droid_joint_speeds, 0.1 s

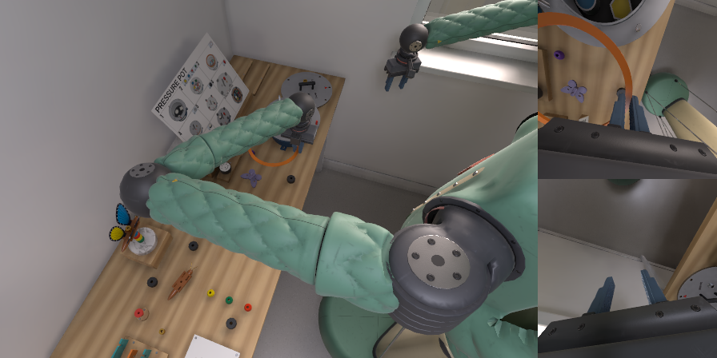R joints 87 77 -109 121 -103 71 -106, 586 -444 178, 0 1 -100, 45 89 1, 47. L joints 80 33 -104 116 74 -77 29, 609 21 152, -1 0 -100, -84 -54 1, 9. Torso joints 833. Base. Camera 126 475 1073, 42 -28 -86, -61 -79 -4

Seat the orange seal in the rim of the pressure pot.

[0.01, 0.00, 0.00, 0.01, 0.00, 0.01, 0.01, 0.58, 0.04, -0.48, 0.04, -0.54, 0.23, 0.02, -0.55, 1.00, -0.003, 0.000, 0.000, 0.00]
